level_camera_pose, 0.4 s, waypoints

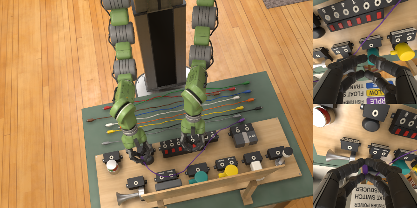R -160 1301 493, 17 92 -35, 90 0 43, 0, tips 18 -6 145, 18 7 146, -18 8 147, -18 -7 147. L 46 1302 534, -3 92 -39, 100 0 -8, 1, tips 18 14 143, 18 -3 143, -18 -7 144, -18 6 144. Base. Camera 1496, -7 87 49, 100 8 0
R460825373517592465590500543000t500500500i500500500m500500500r500500500 L512826383497592461600500492001t500500500i500500500m500500500r500500500 B500500500

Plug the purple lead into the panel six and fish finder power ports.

Rt500502499i500496499m500494497r500506497 L512826383497592461600500492000t500473484i500533472m500537469r500463469
